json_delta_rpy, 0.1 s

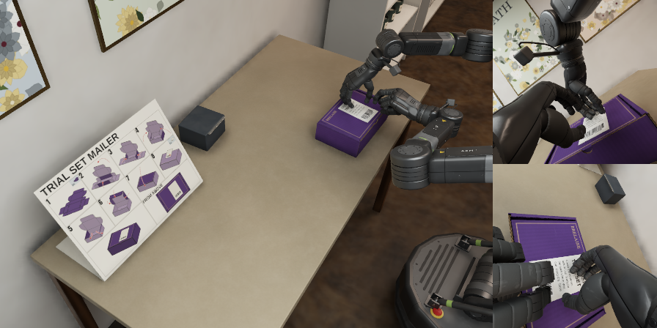R 610 14 93, -13 -13 -98, 69 70 -18, 39, tips 15 19 124, 21 71 125, 4 75 125, -13 75 122, -28 77 109. L 527 30 129, 74 -3 -67, -67 2 -74, 26, tips 15 -27 124, 24 -67 125, 6 -67 125, -10 -40 66, -21 -39 59. Base. Camera 174 1229 1089, 41 -55 -73, -80 -60 0

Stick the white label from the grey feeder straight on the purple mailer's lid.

{"right": {"grip": 0.55}, "left": {"position": {"x": -0.3, "y": 0.3, "z": 0.6}, "rotation": {"roll": -0.1, "pitch": 0.3, "yaw": 0.0}}}
